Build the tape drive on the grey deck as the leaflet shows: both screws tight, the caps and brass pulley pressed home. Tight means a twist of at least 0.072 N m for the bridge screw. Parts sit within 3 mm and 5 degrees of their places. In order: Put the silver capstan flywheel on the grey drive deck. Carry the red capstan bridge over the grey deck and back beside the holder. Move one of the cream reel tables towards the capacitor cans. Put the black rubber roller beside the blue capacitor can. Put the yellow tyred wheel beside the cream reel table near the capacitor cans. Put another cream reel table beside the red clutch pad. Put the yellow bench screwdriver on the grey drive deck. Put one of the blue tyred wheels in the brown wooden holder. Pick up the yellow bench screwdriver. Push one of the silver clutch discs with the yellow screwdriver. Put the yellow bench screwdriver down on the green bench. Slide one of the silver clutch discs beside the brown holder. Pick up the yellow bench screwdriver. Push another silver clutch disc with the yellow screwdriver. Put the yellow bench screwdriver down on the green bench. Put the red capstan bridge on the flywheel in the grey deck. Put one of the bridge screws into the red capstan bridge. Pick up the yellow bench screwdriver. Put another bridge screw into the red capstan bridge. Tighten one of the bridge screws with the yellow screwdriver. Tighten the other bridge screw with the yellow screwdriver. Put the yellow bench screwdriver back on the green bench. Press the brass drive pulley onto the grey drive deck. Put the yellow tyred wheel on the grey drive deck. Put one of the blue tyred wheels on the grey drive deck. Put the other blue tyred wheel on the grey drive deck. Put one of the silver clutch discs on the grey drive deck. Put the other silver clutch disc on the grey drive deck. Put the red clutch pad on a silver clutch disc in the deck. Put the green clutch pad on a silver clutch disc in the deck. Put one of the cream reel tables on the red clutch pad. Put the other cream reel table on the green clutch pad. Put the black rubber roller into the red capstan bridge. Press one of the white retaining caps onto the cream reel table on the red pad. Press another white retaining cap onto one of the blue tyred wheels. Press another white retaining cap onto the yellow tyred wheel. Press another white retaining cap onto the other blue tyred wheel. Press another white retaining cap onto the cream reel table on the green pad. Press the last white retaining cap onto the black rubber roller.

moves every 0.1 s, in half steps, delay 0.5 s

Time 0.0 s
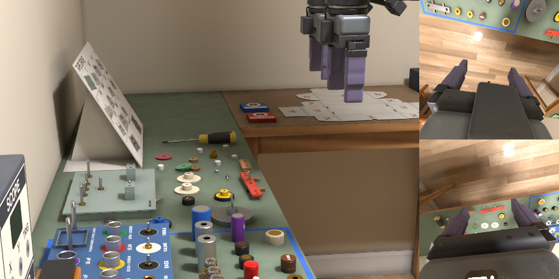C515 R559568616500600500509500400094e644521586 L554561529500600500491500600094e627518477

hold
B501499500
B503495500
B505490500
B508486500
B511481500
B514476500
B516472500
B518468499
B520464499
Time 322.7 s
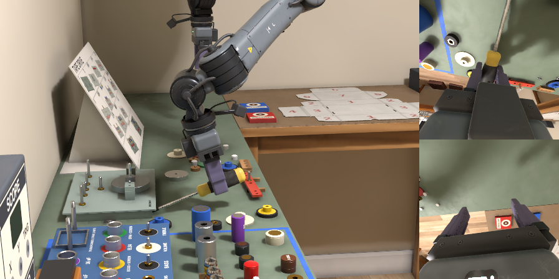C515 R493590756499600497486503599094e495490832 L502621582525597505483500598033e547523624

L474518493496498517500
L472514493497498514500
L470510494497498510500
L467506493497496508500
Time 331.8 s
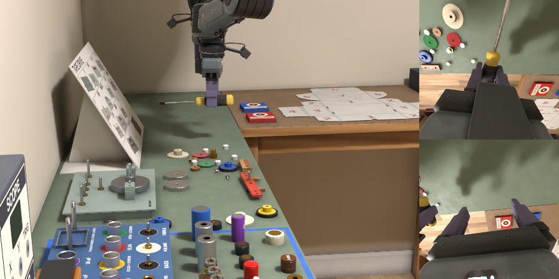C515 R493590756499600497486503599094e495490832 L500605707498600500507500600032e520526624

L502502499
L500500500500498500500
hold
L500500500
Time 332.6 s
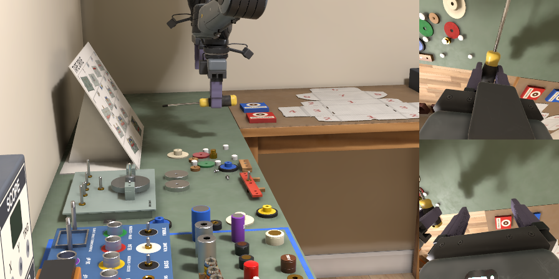C515 R493590756499600497486503599094e495490832 L502606709498600500494500600032e517526626

L498550501
L500554500
L500554500
L500552500
L500546500
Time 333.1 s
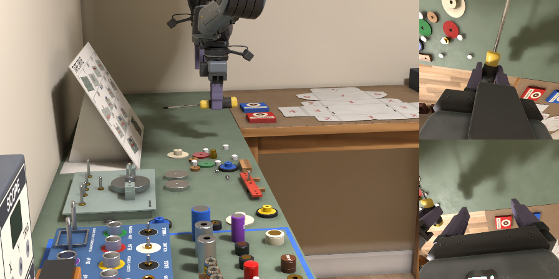C515 R493590756499600497486502599094e495490832 L503610708497600499494500600032e513525627

L499540498
L498528501
L500516500
L500510500
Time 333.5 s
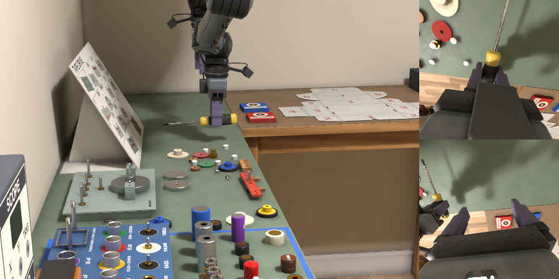C515 R493590756499600497486502599094e495490832 L502622708498600499494501600032e510525631

L500508500
L501506502
hold
hold
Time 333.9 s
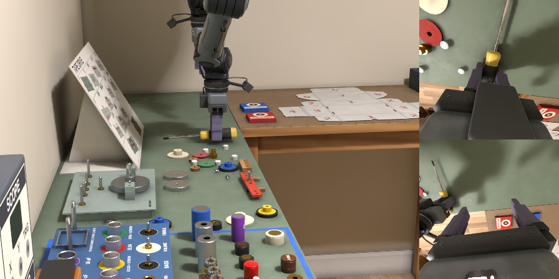C515 R493590756499600497486502599094e495490832 L502630709498600500494500600032e509526634

L499500498500500500514
hold
hold
hold
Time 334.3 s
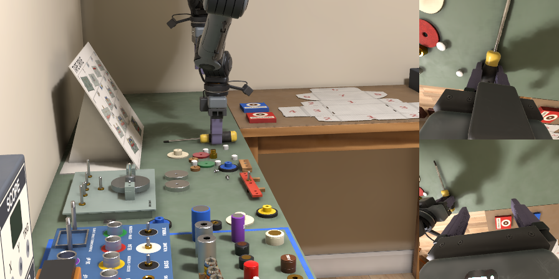C515 R493590756499600497486502599094e495490832 L502632709498600500494500600032e509526635

hold
L500478500e493498488
L501448497500502500500
L504432477500510500500
L511430451500522500488
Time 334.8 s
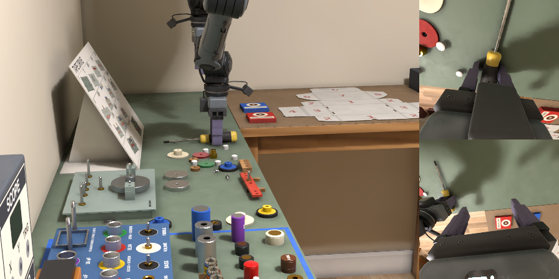C515 R493590756499600497486503599094e495490832 L502632708498600500494500600046e509526635

L516450423500534500500
L518480406499542498500e476468415
L521500398499548498500
L521504396499548498500
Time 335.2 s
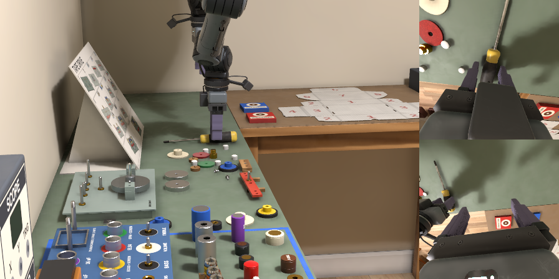C515 R493590756499600497486503599094e495490832 L502626708497600500494500600046e508525632

L523504395499548498500
L523504395499548498500e462448433
L523504395500548500500e462444439
L521504396500548500500e473446444
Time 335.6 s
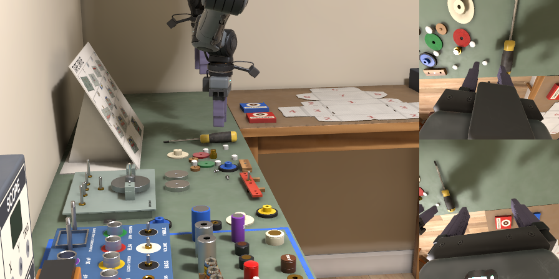C515 R493590756499600497486503599094e495489832 L506615690498600501523500597034e504518609

L523504395499546498500e488448447
L521504396499546498500e516452441
L521504396498548501500e543456437
L523504395498548501500e554458439
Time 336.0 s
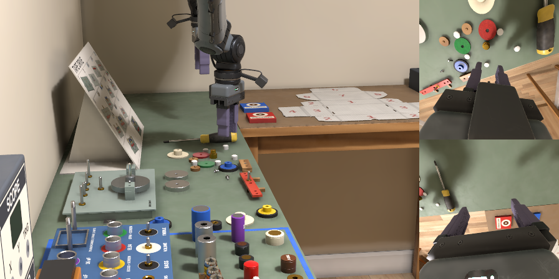C515 R493590756499600497486503599094e495489832 L511616667499600501557500582034e496507594

L521502402500546500500e559458446
L517502410500542500500e554462456
L516504423498536501500e540470470
L512504440498528501500e528478479
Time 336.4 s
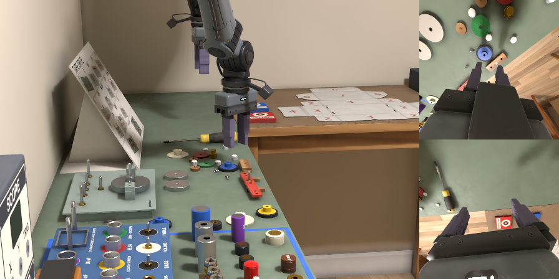C515 R493590756499600497486503599094e495489832 L515617644500600501582500557034e499496581

L506506464500518500500e517488489
L502512482500508500500
L502512495
hold
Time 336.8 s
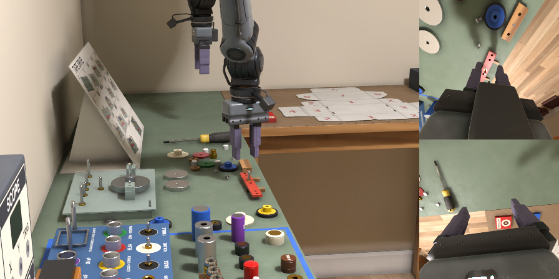C515 R493590756499600497486503599094e495490832 L519617624500600501596500530034e508489572

L500500500500500500500
hold
L500500500
hold
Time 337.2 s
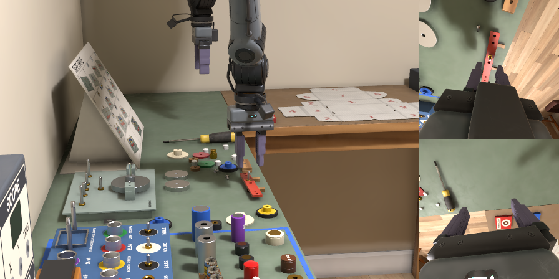C515 R493590756499600497486503599094e495489832 L521619615500600500599500515034e512486570

hold
hold
L500522500500502500500
L500542500
L499542503
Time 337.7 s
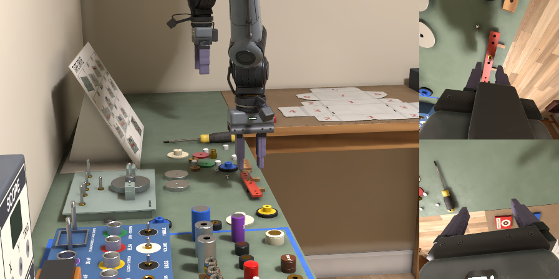C515 R493590756499600497486503599094e495490832 L521620615500600500599500515034e512487570

L500532500
L500522500
L498514501
L500508500
hold
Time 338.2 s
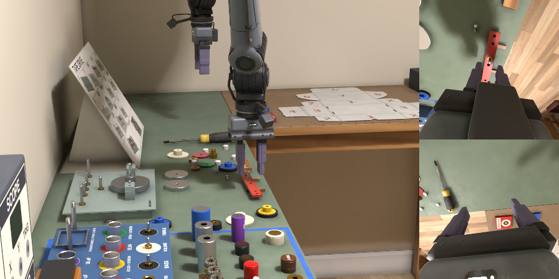C515 R493590756499600497486502599094e495490832 L521625615500600500599500514034e512490572

hold
L500500500500500500466
hold
hold
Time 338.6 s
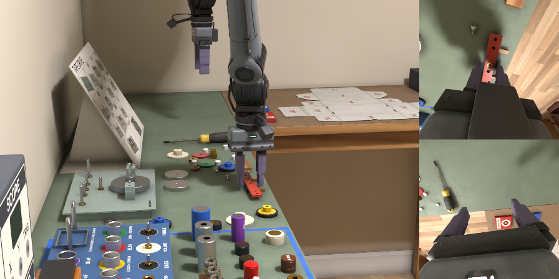C515 R493590756499600497486502599094e495490832 L521630615500600500599500514034e511494576

hold
hold
hold
hold
hold
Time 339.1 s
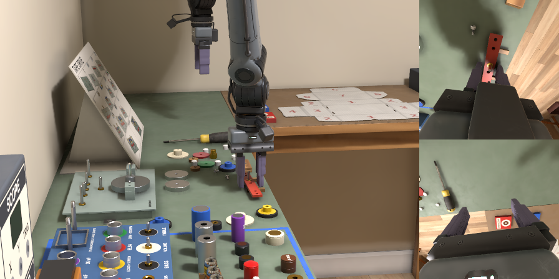C515 R493590756499600497486503599094e495490832 L521631615500600500599500514022e511494576

L493470498
L482444496
L446446488500502500500
L415462485e472464483
L397474483500502500500
L395478482
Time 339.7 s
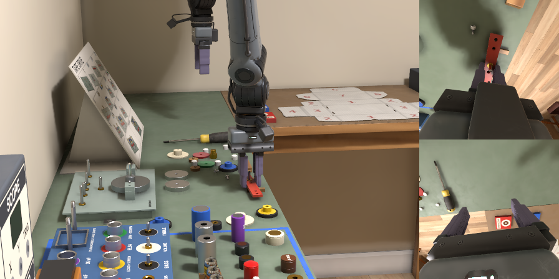C515 R493590756499600497486502599094e495490832 L521630615500600500599500514021e511494576

L399480480499502498500
L397480481
L396480484500502500500
L397482483500504500500e457490512
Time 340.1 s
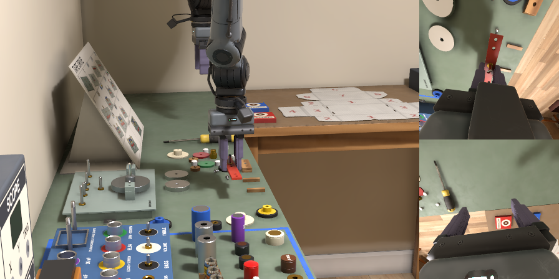C515 R493590756499600497486503599094e495490832 L504619612499600500599500513021e507484570

L399482482e456492514
L404482483498502501500e461496515
L420484485e464496513
L436490488500502500500
